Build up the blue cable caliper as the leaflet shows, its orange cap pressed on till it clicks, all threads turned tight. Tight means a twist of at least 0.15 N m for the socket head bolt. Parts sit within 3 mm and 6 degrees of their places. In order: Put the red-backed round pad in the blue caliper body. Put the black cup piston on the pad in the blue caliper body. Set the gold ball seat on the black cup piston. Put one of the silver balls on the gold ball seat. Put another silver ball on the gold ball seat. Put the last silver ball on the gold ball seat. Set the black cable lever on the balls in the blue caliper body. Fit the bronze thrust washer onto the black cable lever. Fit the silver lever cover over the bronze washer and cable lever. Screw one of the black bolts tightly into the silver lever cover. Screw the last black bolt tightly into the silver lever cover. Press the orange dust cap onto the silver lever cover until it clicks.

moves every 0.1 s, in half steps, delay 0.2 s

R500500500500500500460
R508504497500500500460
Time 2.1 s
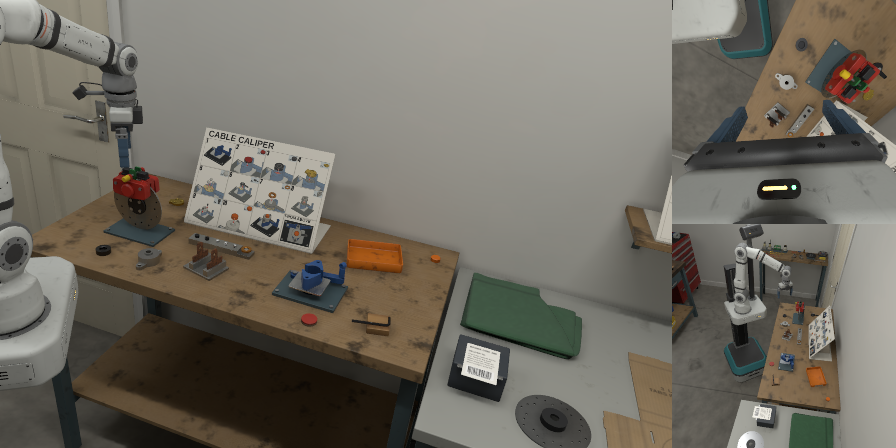C528 R384634563500600500472500596110e355545481

R520510492500500500460
R539520486500500500460
R556528479500500500460
R575538471500500500466
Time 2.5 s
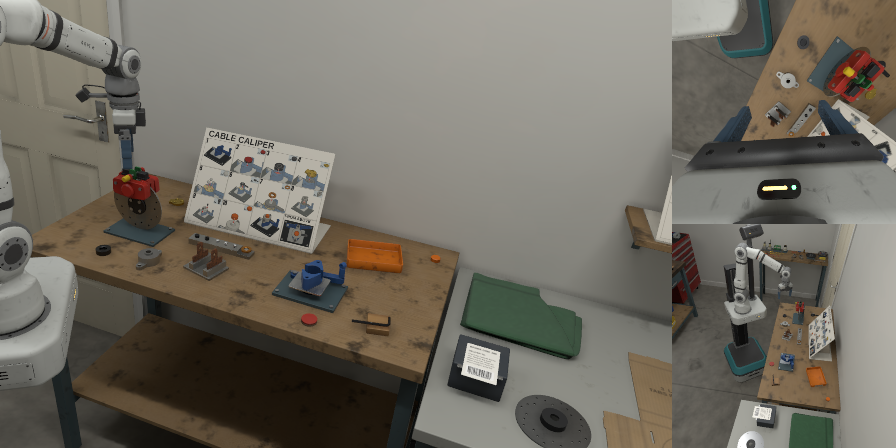C528 R389636562500600500472500596089e355545482

R591548466
R602554462
R605556461
R606554460
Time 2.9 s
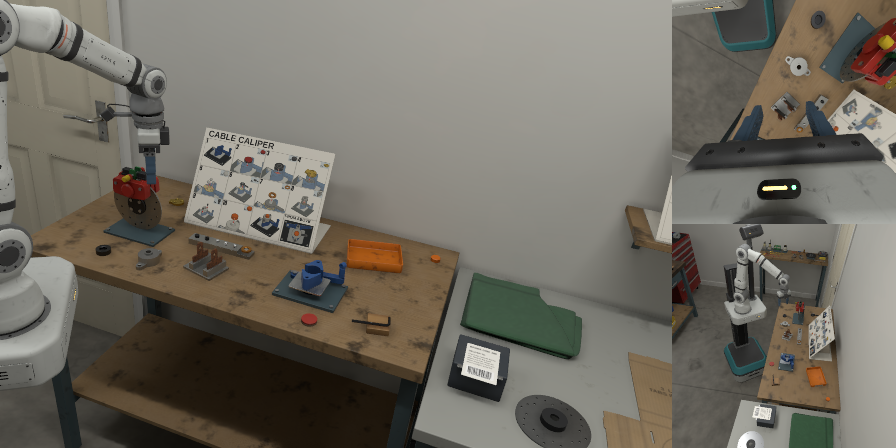C528 R407646555500600500472500596055e361546486

R604554459
R603554460
R605554461
R605554461
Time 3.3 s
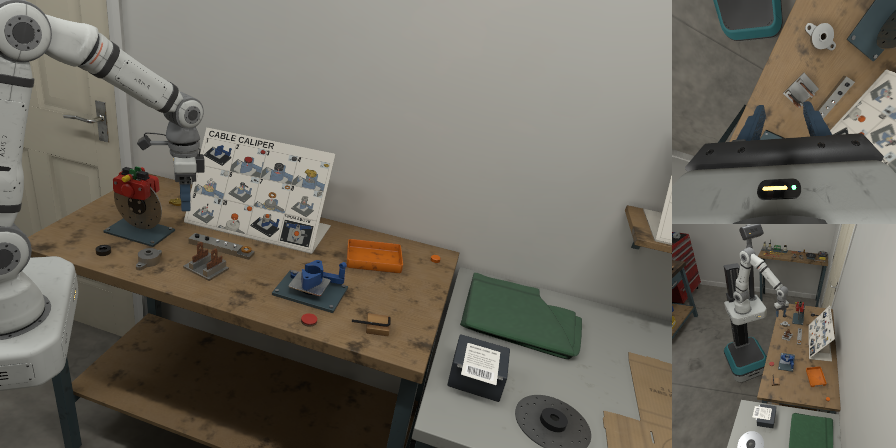C528 R428658546499600500472500596055e372549492

R605556461
R605554461
R605554461
R603554460
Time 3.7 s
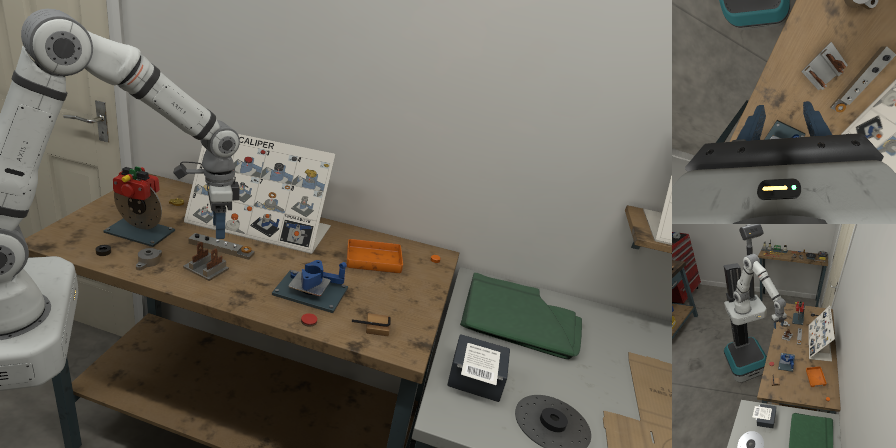C528 R450669538499600500472500596055e389555497

R603554460
R605554461
R605554461
R605556461
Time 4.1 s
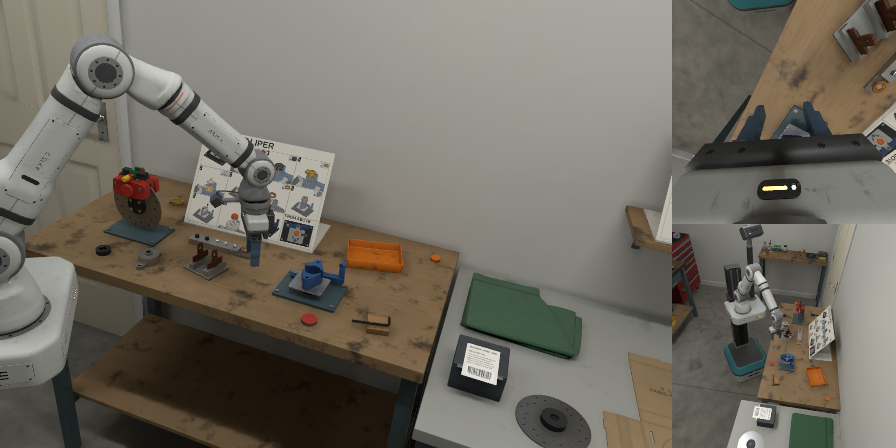C528 R472681529499600500472500596055e406565498

R603556460
R594550465
R581544469
R564538476501502498500
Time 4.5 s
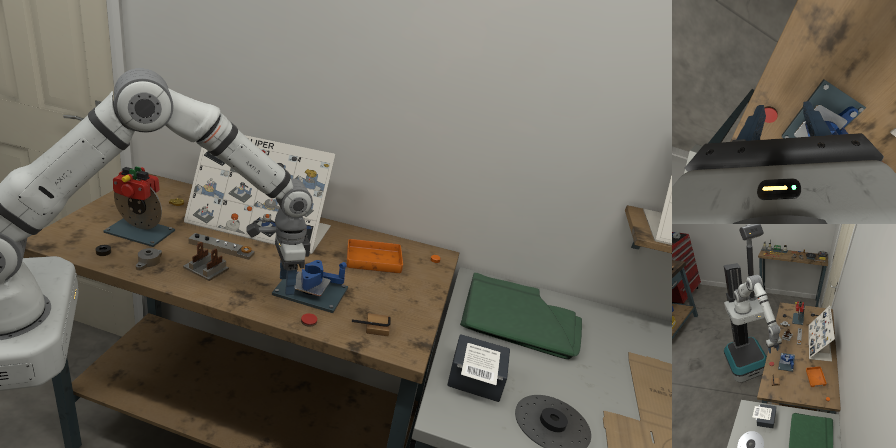C528 R494692521499600500472500596055e423579497

R547534483
R527528491
R511522496
R503512499
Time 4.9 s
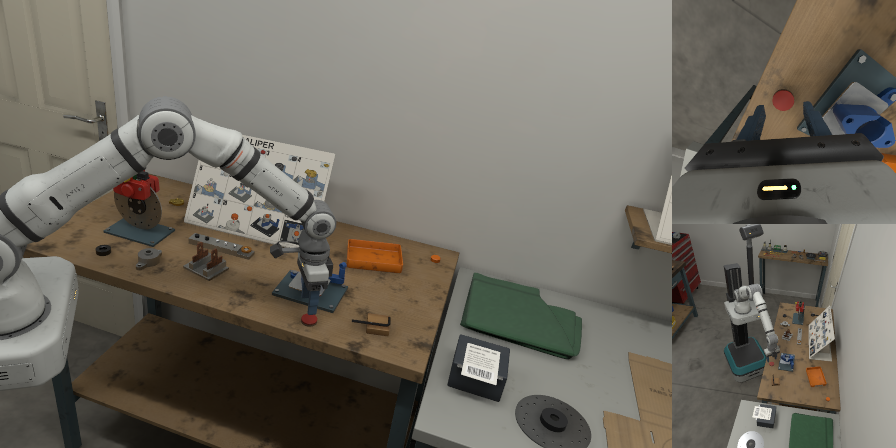C528 R504700517500600500473499596055e431589496

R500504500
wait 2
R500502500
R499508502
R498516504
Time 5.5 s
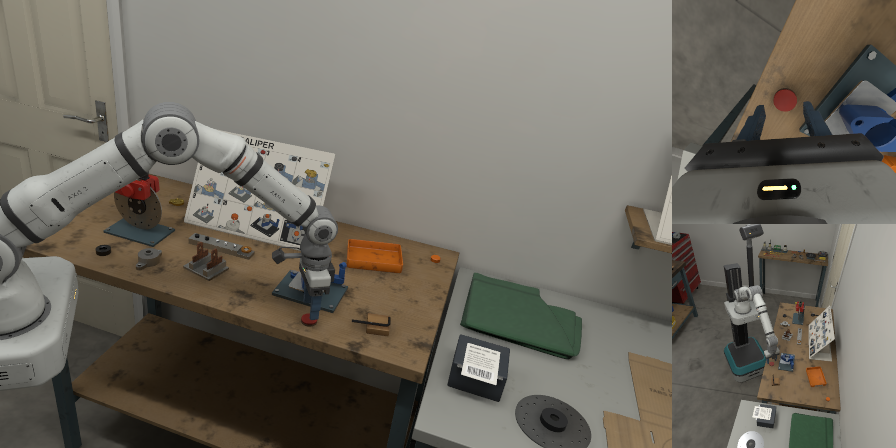C528 R504701517500600500473500596055e432590496

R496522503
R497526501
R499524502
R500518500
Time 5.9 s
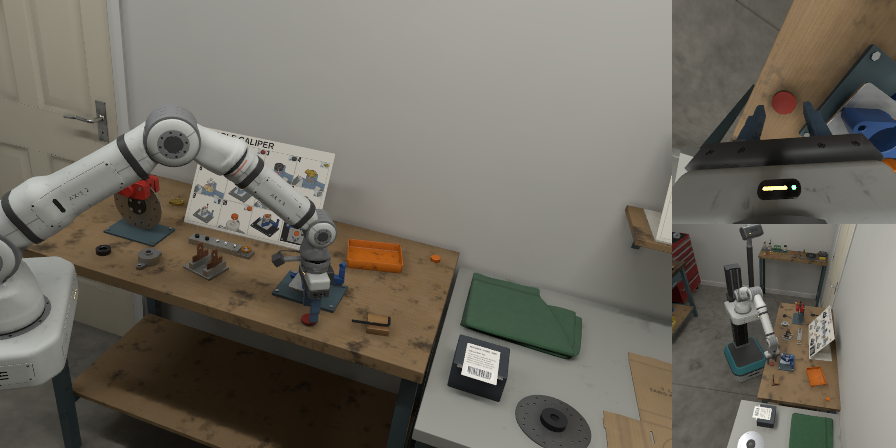C528 R504705518500600500473500596055e433592497

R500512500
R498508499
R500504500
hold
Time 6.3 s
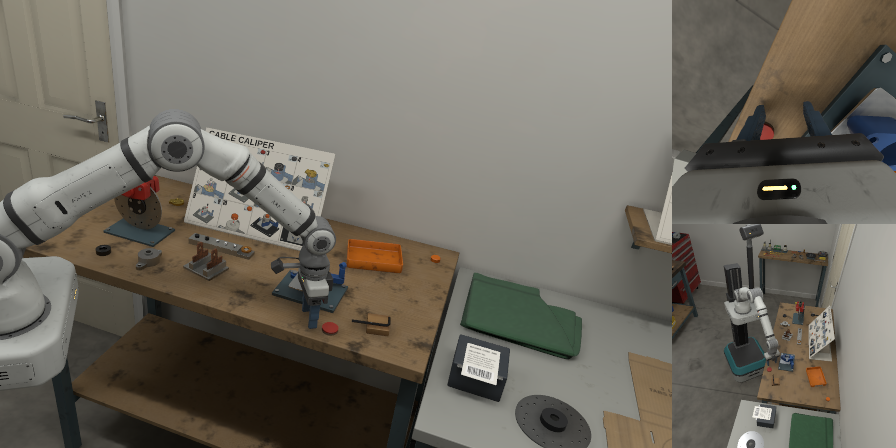C528 R504709518500600500473500596055e434594497

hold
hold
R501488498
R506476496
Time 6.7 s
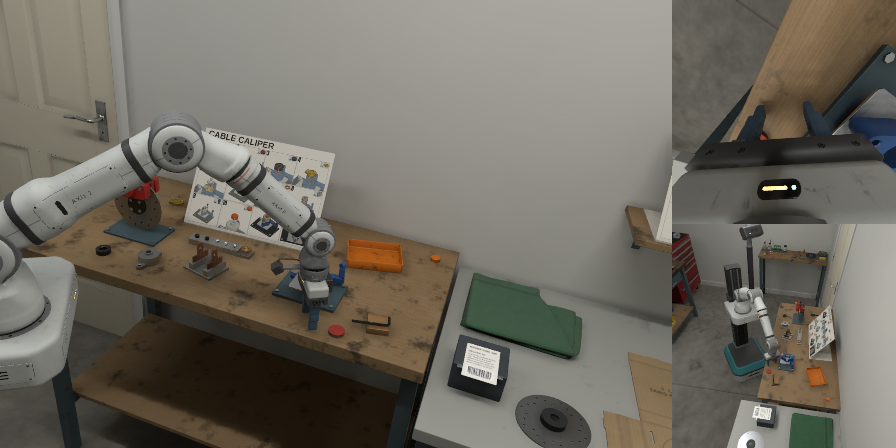C528 R504709518500600500473500596055e434594497

R522472489
R538474479
R549478473
R552480473
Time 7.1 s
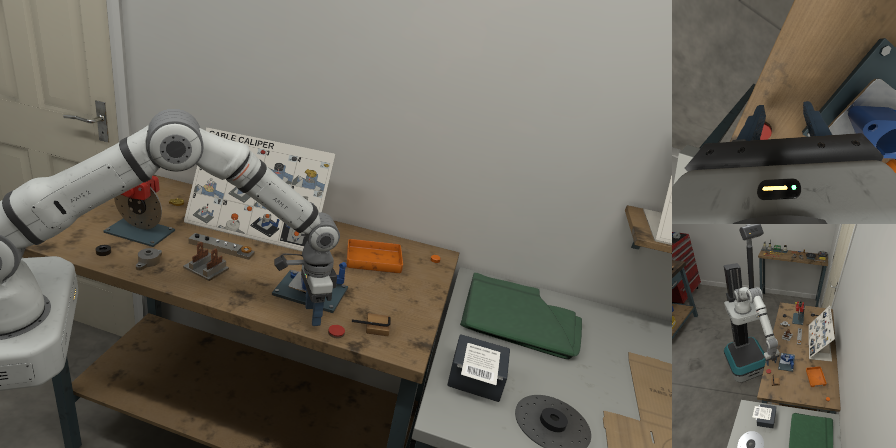C528 R508704515500600500473500596055e434594495

R543490477
R531502482
R517510488
R506512496
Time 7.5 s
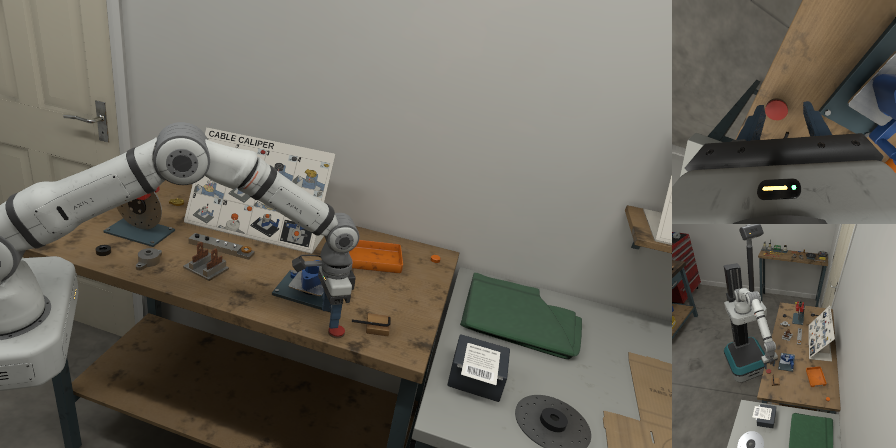C528 R518702510500600500473500596055e438599492

hold
R500502500
hold
hold
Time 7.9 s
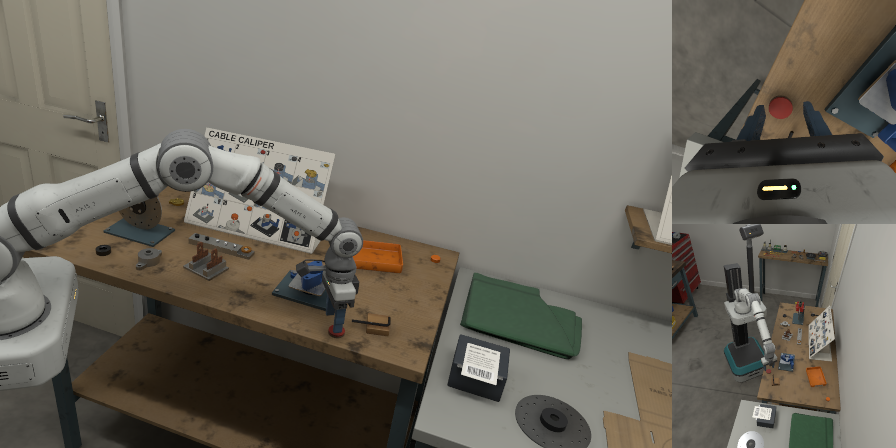C528 R519704510500600500473500596055e439601492

R506508496
R512516495
R512522495
R508520497
R503516499
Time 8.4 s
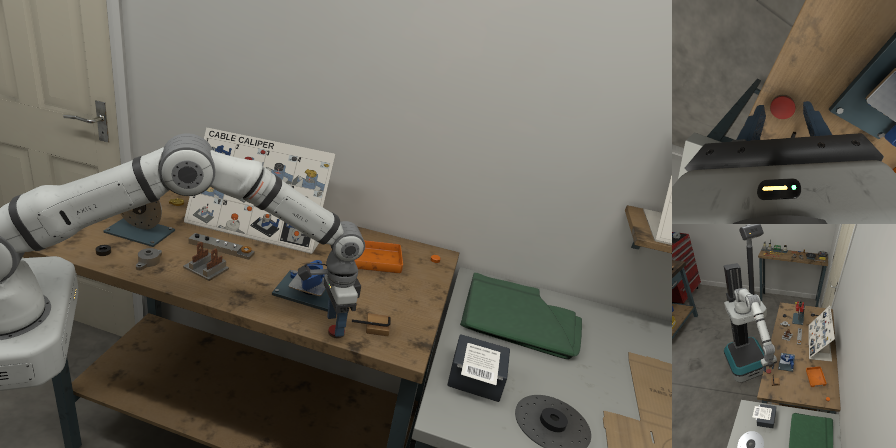C528 R521707509500600500473500596055e441604492

R500512500
hold
hold
hold
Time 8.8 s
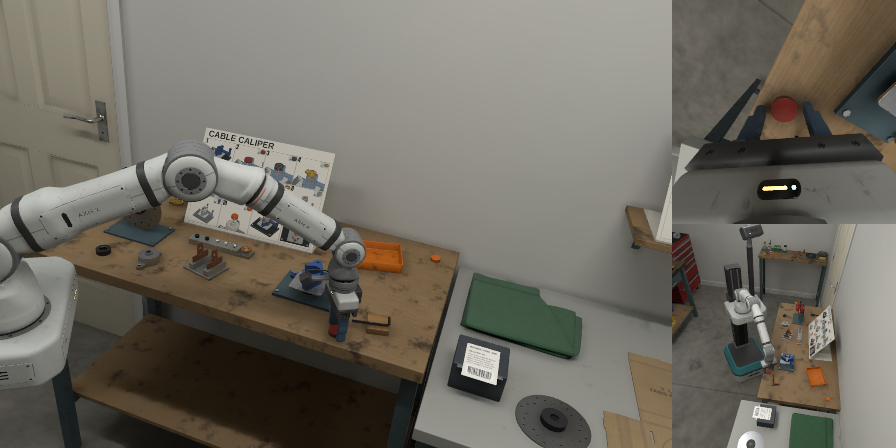C528 R521709509500600500473500596055e442606492

hold
R500500500498498499460
R500500500498498499460
R498498499500500500460
R498498499500500500460
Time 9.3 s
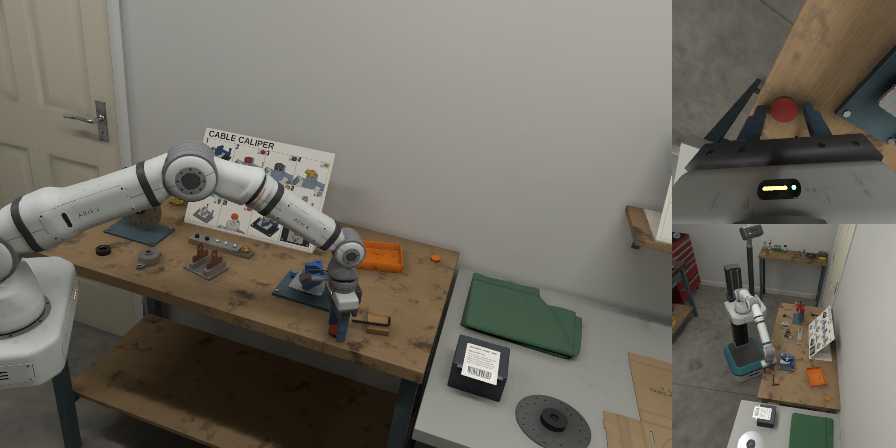C528 R521709509500600500472501596048e442606492

R500498500500500500461
hold
R500498500
R498486499
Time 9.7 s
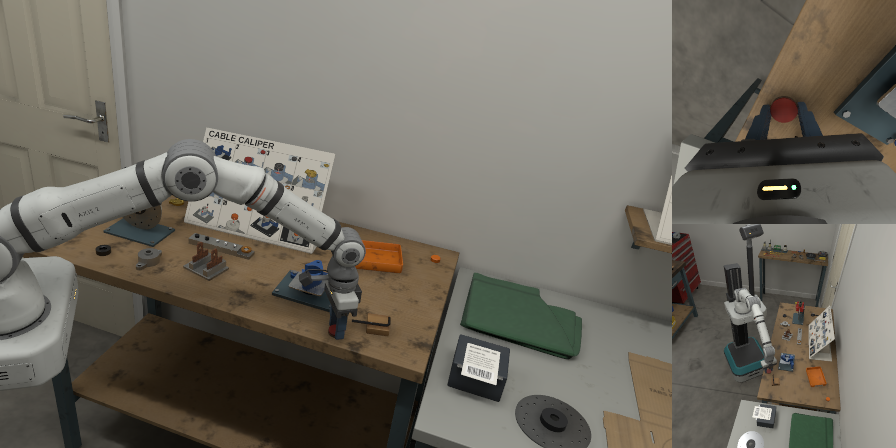C528 R521709509500600500472500596039e442606492

R498470504
R495448509
R493432514
R488414528
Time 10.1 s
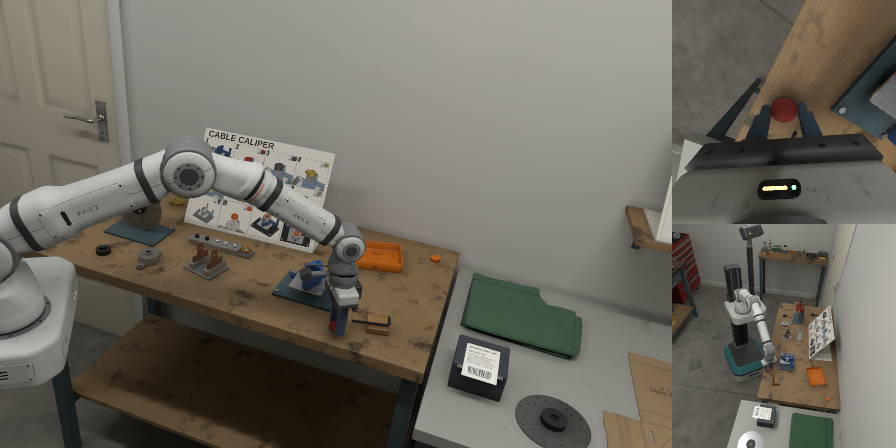C528 R521703510500600500472500596039e440602492

R481410542
R470428568
R460458587
R456482601
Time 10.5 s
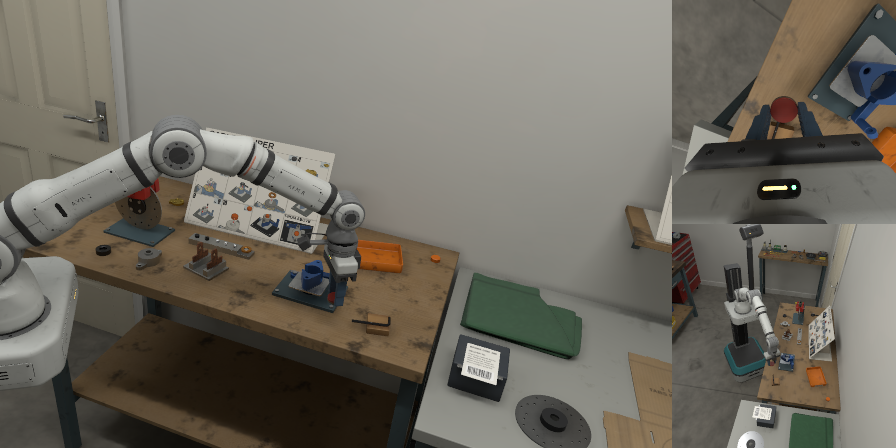C528 R517686519501600500472500596039e434593496

R453494602
R458496591
R466498575
R475506554
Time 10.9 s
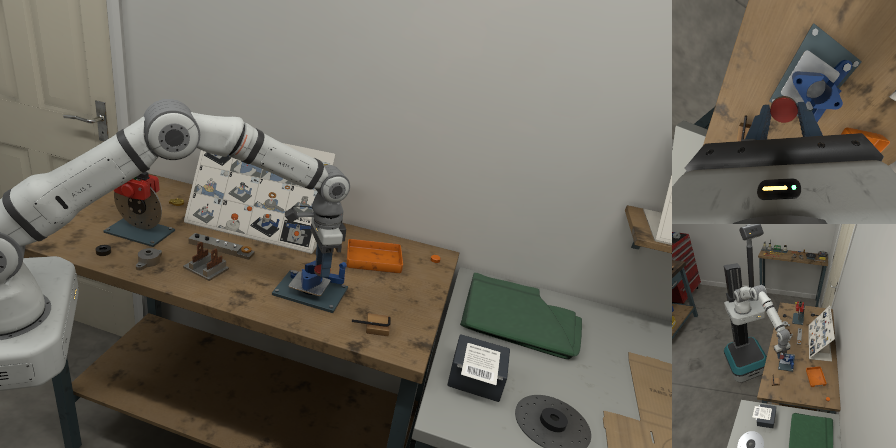C528 R507684540500600499472501596039e428590506

R482516536
R491518518
R497516505
R500508500
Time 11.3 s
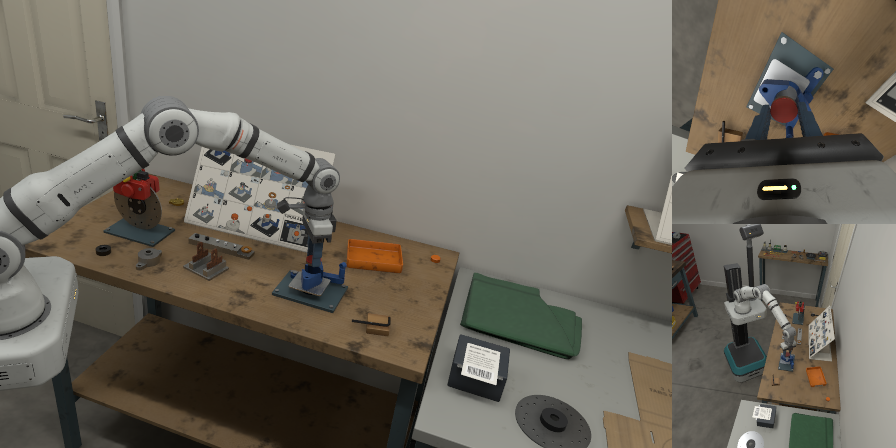C528 R503687548500600499472501596039e427592510

hold
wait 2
R500502500
R500504500
R500508500
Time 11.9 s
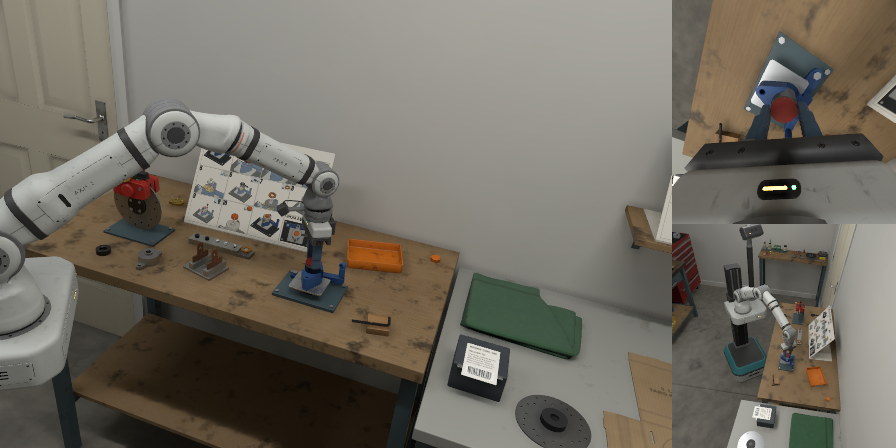C528 R504688548500600500472500596039e427592511

R499510502
R499512502
R500512500
R500510500
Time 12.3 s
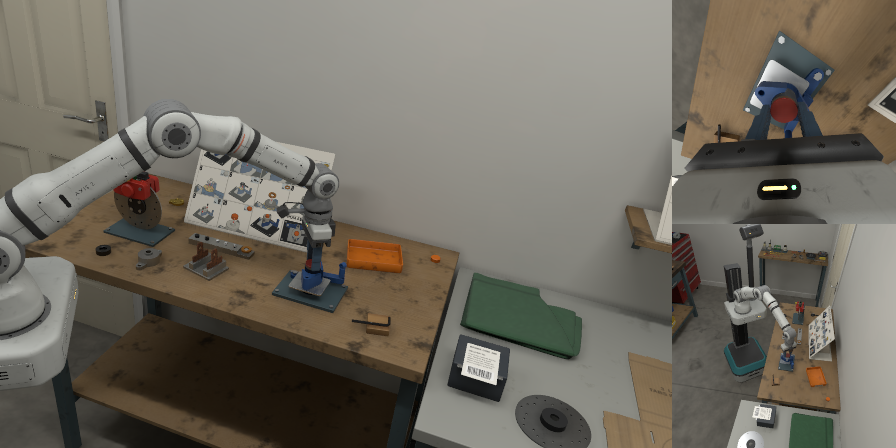C528 R504690549500600500472500596039e428593511

R500508500
R500506500
R500504500
R500502500500502500510
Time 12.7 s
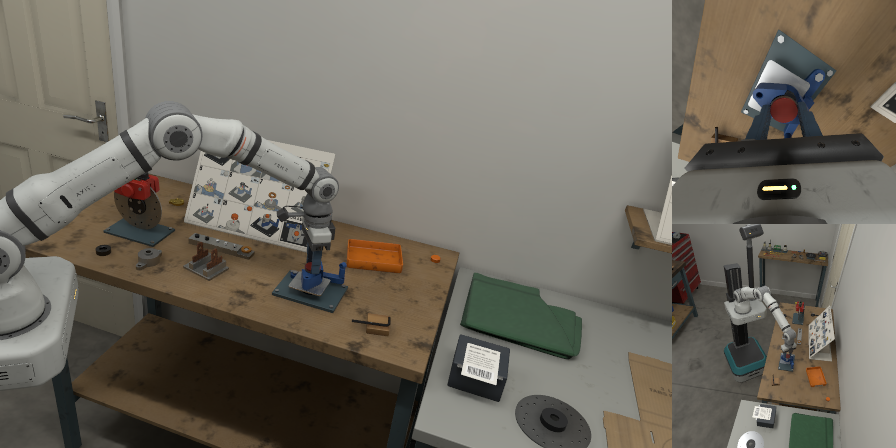C528 R504692549500600500472500596039e429594511

R500502500500502500507
hold
hold
hold
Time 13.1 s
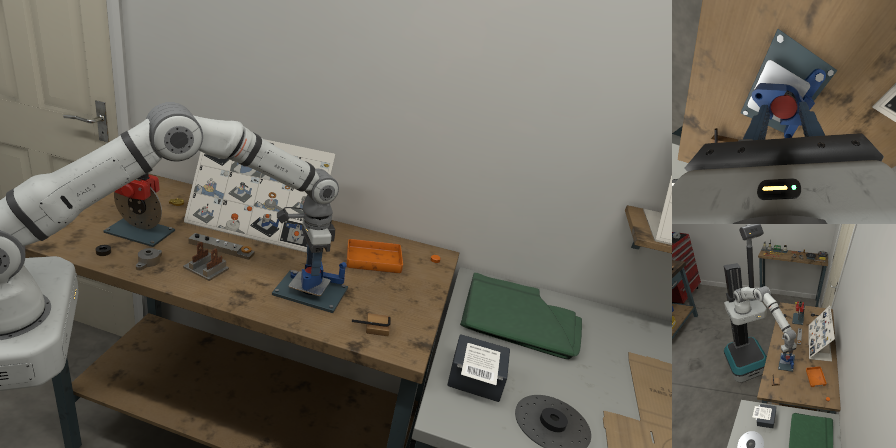C528 R504693549500600500473500596046e429595511

hold
R493488496500500500509
R481476493
R457468487500498500500
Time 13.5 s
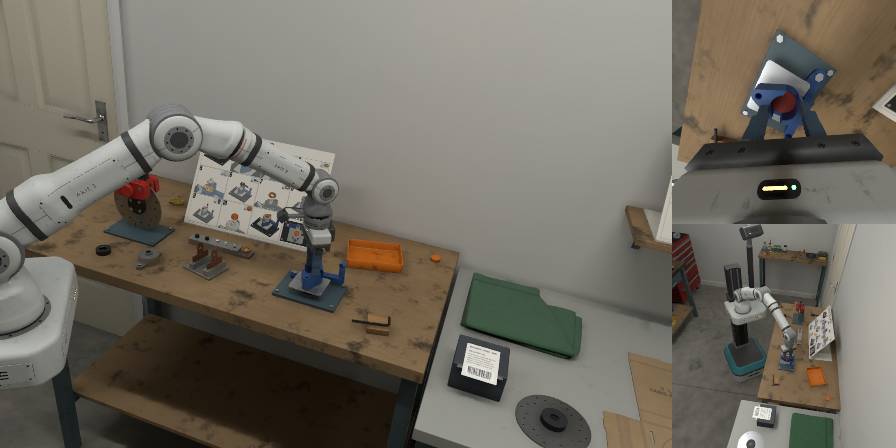C528 R504693549500600500473500596046e428594511

R434468480
R413464474
R396462472
R384466477500498500500
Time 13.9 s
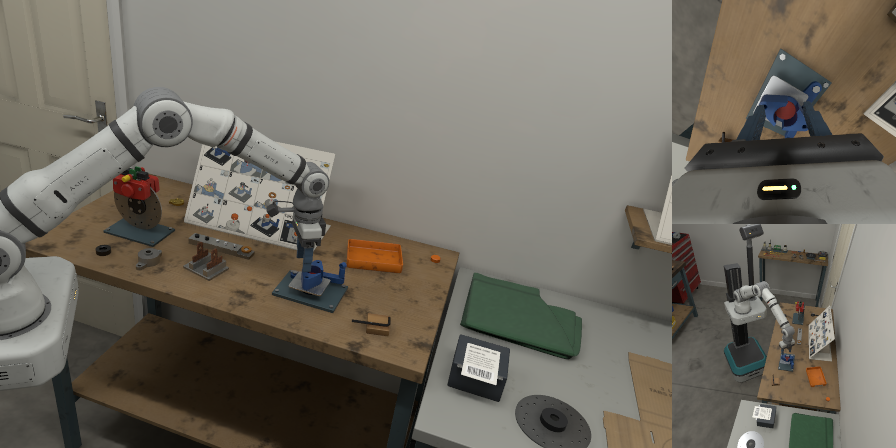C528 R493686545500600500472500596055e419580508

R379474486
R377484498499498502500
R376492511
R376498520499498502500
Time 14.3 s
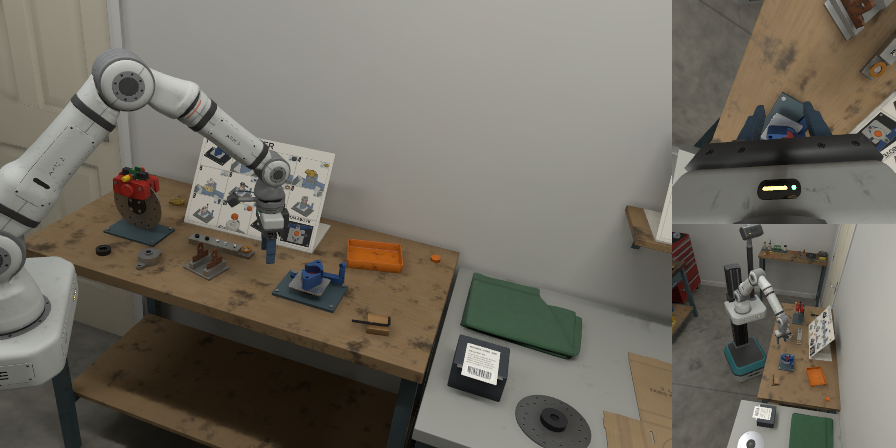C528 R468680541501600500471500596055e402565503

R376498522499496502500
R376498522
R376500522
R376500522502498501500
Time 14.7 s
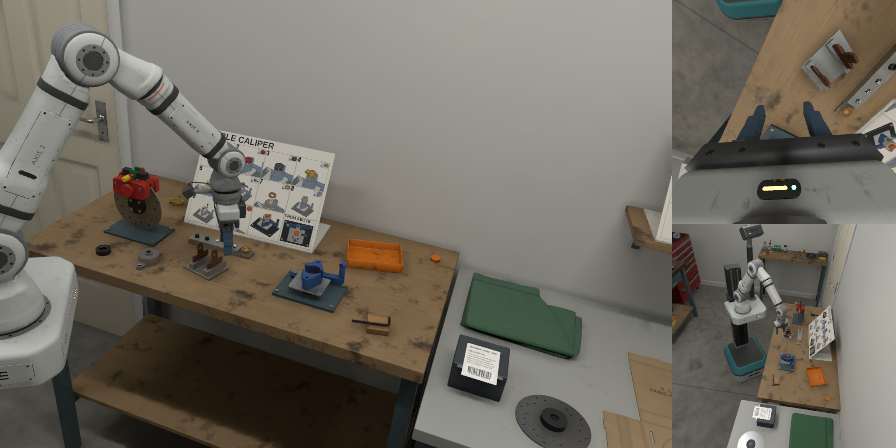C528 R442680545500600499469501595055e388557503

R378500523502496501500
R376498522
R376500524499498502500
R378506528499498502500
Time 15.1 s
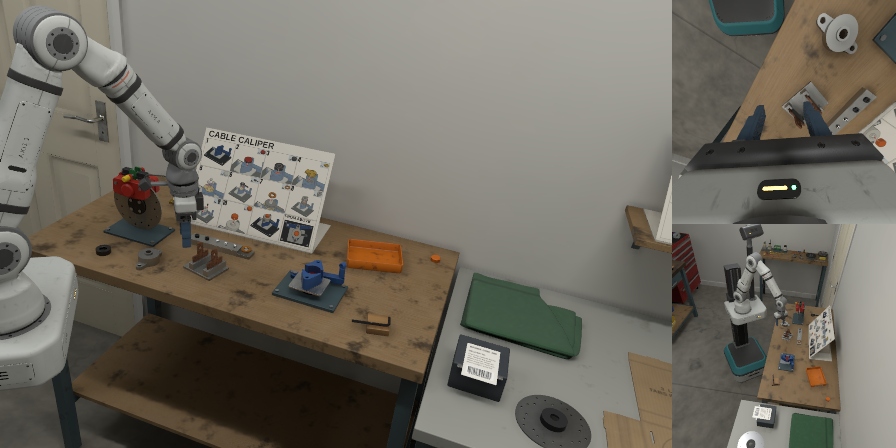C528 R416680550501600500467500595055e374552502

R380514533
R388530544501498503500
R395544552
R401554558499498502500
